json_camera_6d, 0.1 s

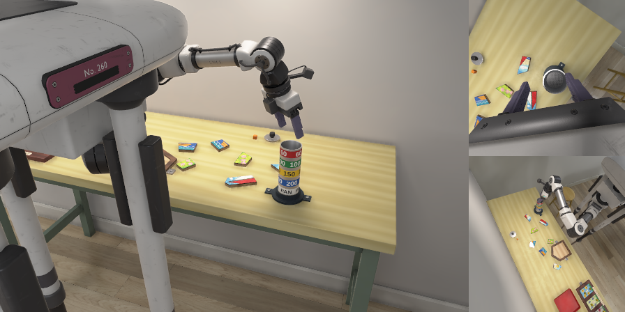R 151 -76 1050, 32 73 60, 46 43 -78, 71. Base. Camera 663, -1 -87 -49
{"arm": {"position": [0.151, -0.076, 1.050], "rotation": [0.828, -0.525, 0.196, 0.457, 0.431, -0.778], "gripper": 0.071}, "base": [0.000, 0.000, 0.000]}

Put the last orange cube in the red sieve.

{"arm": {"position": [0.150, -0.078, 1.059], "rotation": [0.821, -0.532, 0.208, 0.472, 0.427, -0.771], "gripper": 0.031}, "base": [0.000, 0.000, 0.000]}
